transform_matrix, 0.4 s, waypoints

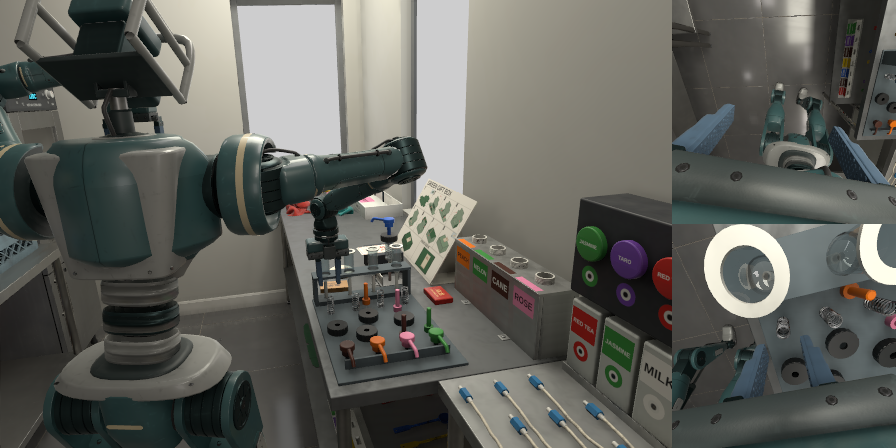R 400 -299 110, 0 -1 -100, 26 -97 1, 38. L 322 144 487, 0 0 -100, 0 -100 0, 110. Base. Camera -707 -430 595, 96 9 -28, 8 -100 -5
right matrix: 0.965 0.261 0.002 0.400 0.261 -0.965 -0.009 -0.299 0.000 0.009 -1.000 0.110; gripper: 0.038
left matrix: 1.000 0.000 -0.001 0.322 0.000 -1.000 0.000 0.144 -0.001 0.000 -1.000 0.487; gripper: 0.110
base: 0.000 0.000 0.000

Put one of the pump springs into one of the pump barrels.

right matrix: 0.965 0.261 0.004 0.400 0.261 -0.965 -0.007 -0.299 0.002 0.007 -1.000 0.102; gripper: 0.032
